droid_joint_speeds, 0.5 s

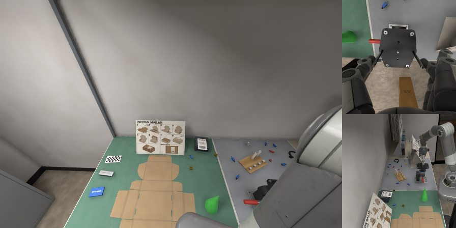R joints -1 12 -50 117 -6 64 3, 374 -313 313, 0 -2 -100, 25 -97 2, 112, tips 0 -71 176, 30 104 173, 0 64 178, -30 104 173. Torso joints 842. Base. Camera 23 181 903, 75 22 -62, 28 -96 0

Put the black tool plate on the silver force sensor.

[0.02, 0.04, 0.02, 0.03, 0.06, -0.08, -0.02, 0.37, 0.000, 0.000, 0.000, 0.000, 0.000, 0.000, 0.000, 0.000, 0.000, 0.000, 0.000, 0.000, 0.000, 0.000, 0.000, 0.000]
